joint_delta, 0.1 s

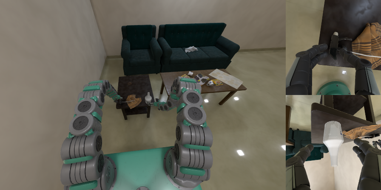R joints 12 26 2 28 -38 -21 -98, 713 -199 108, 75 36 -56, -44 90 0, 105, tips 0 -62 146, 12 60 147, -12 60 147. L joints 3 28 0 15 20 6 77, 802 217 67, 32 -9 -94, 12 -98 13, 30, tips 0 24 145, 12 -23 147, -12 -23 147. Camera 27 -8 1038, 65 -7 -76, -11 -99 0

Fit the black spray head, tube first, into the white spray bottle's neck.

R500500500500500500500501t500500500i500500500m500500500 L533522497453495569442501i500500500m500499500
